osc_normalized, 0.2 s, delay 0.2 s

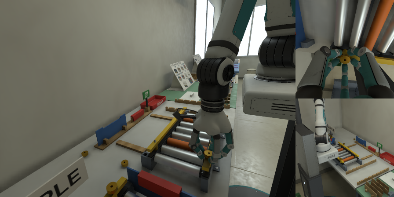R 243 331 104, 0 0 -100, -71 -71 0, 34, tips 0 -25 147, 24 -8 147, 15 21 147, -15 20 147, -24 -8 147. Base. Camera 192 740 421, 51 -80 -31, -85 -51 -8

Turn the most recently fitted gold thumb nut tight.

[0.002, 0.006, 0.002, 0.000, 0.000, 0.000, 0.65, 0.000, 0.025, 0.000, -0.035, 0.015, 0.000, -0.021, -0.025, 0.000, 0.022, -0.026, -0.004, 0.024, 0.013, 0.000, 0.000, 0.000, 0.000]
